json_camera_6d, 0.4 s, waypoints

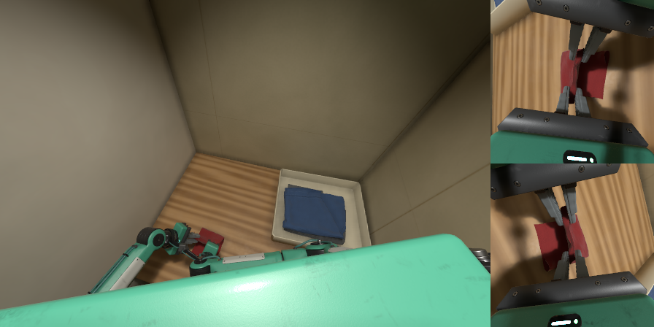R -147 353 776, -7 6 100, 42 -90 8, 13. L -215 323 798, 51 32 80, -42 90 -9, 13. Base. Head -9 52. Camera 906, 0 -62 -79
{"right": {"position": [-0.147, 0.353, 0.776], "rotation": [-0.905, -0.425, -0.033, 0.421, -0.903, 0.084], "gripper": 0.013}, "left": {"position": [-0.215, 0.323, 0.798], "rotation": [0.749, 0.288, -0.597, -0.420, 0.903, -0.090], "gripper": 0.013}, "base": [0.000, 0.000, 0.000], "head": [-0.151, 0.902]}

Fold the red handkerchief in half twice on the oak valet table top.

{"right": {"position": [-0.156, 0.386, 0.784], "rotation": [-0.910, -0.413, -0.039, 0.412, -0.911, 0.029], "gripper": 0.010}, "left": {"position": [-0.224, 0.356, 0.805], "rotation": [0.741, 0.308, -0.596, -0.408, 0.912, -0.035], "gripper": 0.009}, "base": [0.000, 0.000, 0.000], "head": [-0.149, 0.905]}
